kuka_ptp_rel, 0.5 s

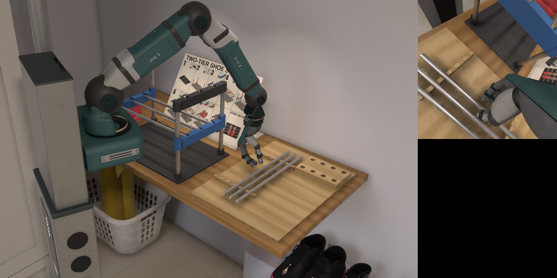R joints 6 48 99 33 -115, 554 -86 66, 20 -57 -80, -27 75 -60, 19, tips 15 30 125, 24 64 126, 6 64 126. Torso joints 698. Base. Camera -290 -1239 929, 43 76 -48, 88 -48 2

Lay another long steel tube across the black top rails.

PTP_REL {A1 1.11, A2 4.74, A3 -2.64, A4 -2.13, A5 -1.11}
GRIP(19.2)
